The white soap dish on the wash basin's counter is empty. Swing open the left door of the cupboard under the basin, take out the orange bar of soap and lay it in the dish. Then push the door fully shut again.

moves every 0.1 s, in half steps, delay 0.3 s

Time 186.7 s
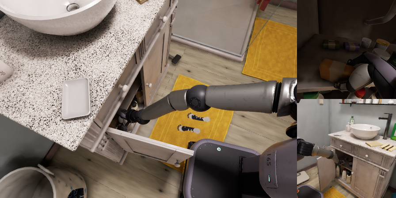C565 R449716319446579470443492582026t510511604i522541605m505558603r492534550e539632312

R500496500t500498500i500501500m500503500
R498494500t500497500i500502501m500504501
R498488498t500496500i500503500m500505500
R500478498t501493500i499509500m500509501r500500502
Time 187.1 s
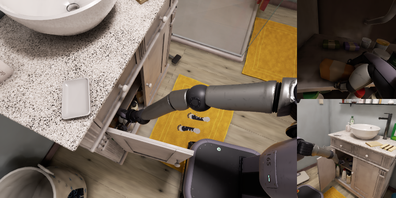C565 R449716319446579470443492582028t510510604i522543606m505558603r492534550e539632312

R500472500t502493500i500521500m500511501r500500503
R500466502t502498500i499521500m500507501r500500504
R498468502t501503500i499518499m500502501
R495472505t501505500i498509499r500500502
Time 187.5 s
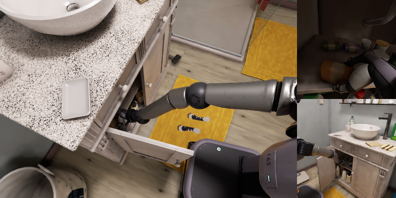C565 R449713319446579470443492582045t511503605i522553606m505568604r492534552e538628315

R491480507
R488488512t500503500
R488494514t500501500i500501500m500501500
R486498514
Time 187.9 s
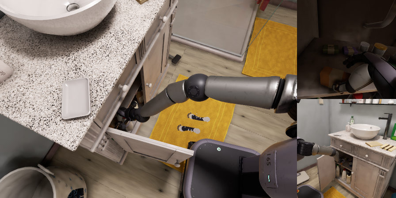C565 R448709320446579470443492582052t512506605i520570605m505571605r492534555e537624318

R488498512t500492500i500509500m500509500
R489498510t500487500i500513500m500514500
Ri500511500
hold
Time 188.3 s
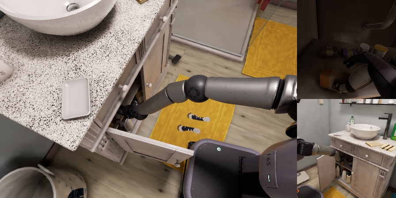C565 R446709322446579470443492582052t512507605i520572605m505571605r492534555e537624317

hold
hold
hold
R500496498
Re500498512
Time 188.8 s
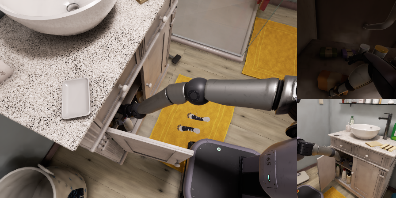C565 R445709323446579470443492582078t512494604i520584605m505585605r492534555e537626315

Re497496523
Re494494531
Re493492533
Re493492533
Re493494533
Re494496531
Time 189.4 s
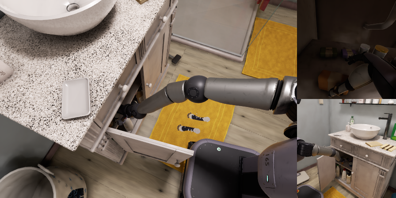C565 R445709323446579470443492582078t512494604i520584605m505585605r492534555e536626318

Re496498529
Re498500527
Re499502522
Re501502518
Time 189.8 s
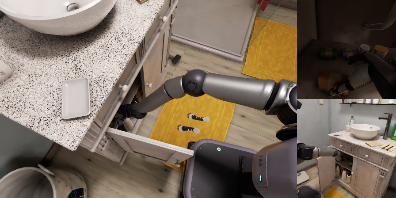C565 R445709323446579470443492582078t512494604i520584605m505585605r492534555e535625323

R502498500e500502514
Re499504510
hold
hold
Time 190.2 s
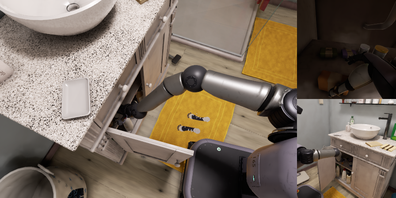C565 R445708323446579470443492582078t512494604i520584605m505585605r492534555e535625327

hold
hold
R501500496502494500500t500505500i500495500m500495500
R501502492502490498500
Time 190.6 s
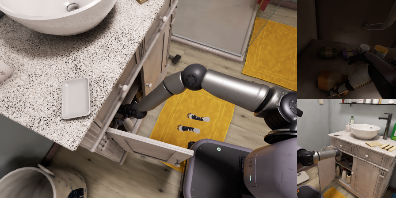C565 R445708323446579470443492582078t512494604i520584605m505585605r492534555e535625328

R502504488501486496500t500504500m500495500
R502504488501484494500t500504500i500496500m500495500
R502504486501484494500t500504500i500496500m500495500
R502502486501484494500t500504500i500496500m500495500
R504504485501484496500t500504500i500496500m500495500
